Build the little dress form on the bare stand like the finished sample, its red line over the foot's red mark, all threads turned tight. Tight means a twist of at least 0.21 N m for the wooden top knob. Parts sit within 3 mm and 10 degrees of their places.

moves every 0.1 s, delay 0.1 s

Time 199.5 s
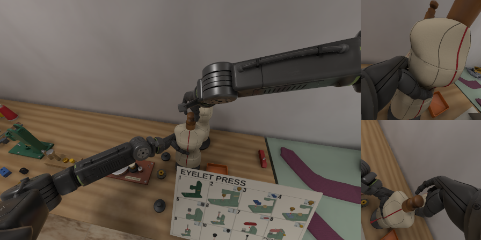C546 R506587341501600502466498594017t501518604i526557606m505538559r491535552l482534546e583522295 L505633340586547479476500403058t513493605i518419607m503426606r489424603l477424591e403605282

Rt508512499i494488497
Rt509512499i493488497
Rt510508499i494491497
Rt511508499i494491497
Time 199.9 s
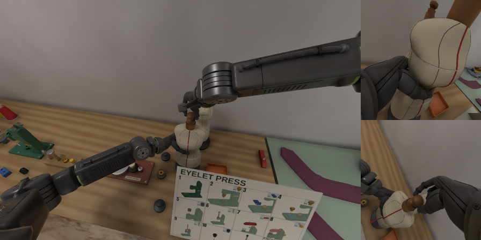C546 R506587341501600502466498594007t500524604i526550605m505538559r491535552l482534546e583522295 L505633340586547479476500403058t513493605i518419607m503426606r489424603l477424591e403605282

Ri493492496
Rt512509498i493491496
Rt512510498i493491496
Rt512511497i493490496
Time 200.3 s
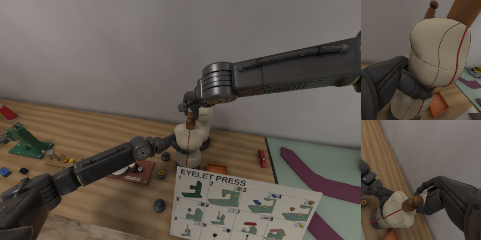C546 R506587341501600502466498594012t504521605i522553606m505538559r491535552l482534546e583522295 L505633340586547479476500403058t513493605i518419607m503426606r489424603l477424591e403605282

Rt512512497i494489496
Ri495488496
hold
Rt503499500i498502500
